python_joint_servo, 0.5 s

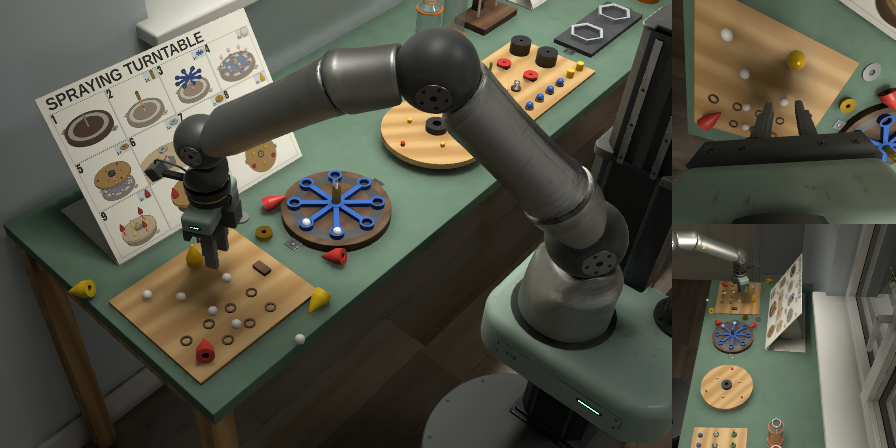R joints 40 35 -20 92 14 56 -1, 368 -449 73, 0 0 -100, -89 -46 0, 31. Torso joints 356. Camera 882 282 978, -53 -49 -69, -68 73 1
arm.servo_j([0.695, 0.606, -0.346, 1.606, 0.236, 0.971, -0.021])
arm.gripper.move(0.031)
torso.move(0.356)

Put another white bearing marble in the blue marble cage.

arm.servo_j([0.698, 0.644, -0.327, 1.685, 0.259, 0.854, -0.039])
